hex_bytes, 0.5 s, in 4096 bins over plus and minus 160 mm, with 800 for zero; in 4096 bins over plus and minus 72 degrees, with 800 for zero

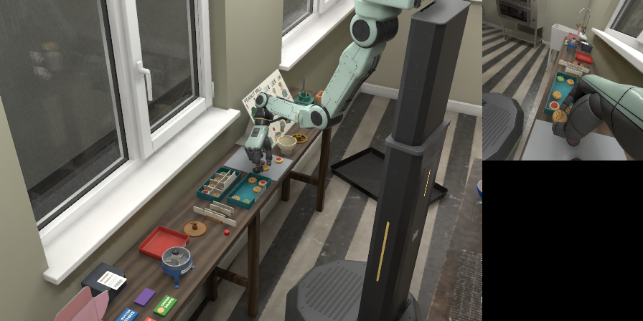R 89 1254 1850, 24 95 -19, -63 1 -78, 17, tips 20 30 148, 20 79 150, 8 53 78, -13 50 70. Camera 1321, 0 55 83, 100 1 0

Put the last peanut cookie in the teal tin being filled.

943D0B86C8F8804509FB0800800800800800800800800800800800800
